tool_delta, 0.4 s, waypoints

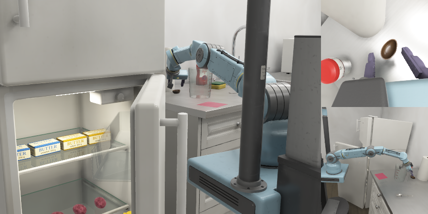R 51 256 1831, -10 77 63, 99 2 13, 56. Base. Camera 309, 0 20 98, 100 0 0

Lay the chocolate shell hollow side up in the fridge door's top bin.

R488512534500501500500 B500500500
